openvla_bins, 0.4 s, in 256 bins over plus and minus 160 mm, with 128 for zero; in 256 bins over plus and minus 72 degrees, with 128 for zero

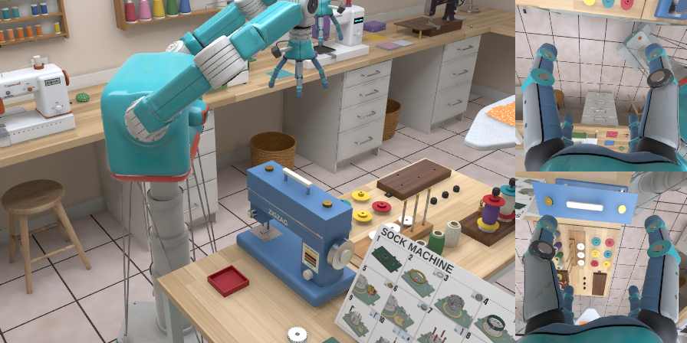R 110 -237 1439, 0 87 49, 4 -49 87, 126, tips 0 -73 123, 72 0 123, 0 72 123, -72 0 123. L 208 -456 1797, 0 88 48, -4 48 -88, 126, tips 0 73 123, 73 0 123, 0 -73 123, -73 0 123. Base. Camera 1058, 0 -87 -49

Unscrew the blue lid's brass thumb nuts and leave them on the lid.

128 128 128 128 128 128 255 128 128 128 128 128 128 128 128 128 128 128 128 128 128 128 128 128 128 255 128 128 128 128 128 128 128 128 128 128 128 128 186 131 108
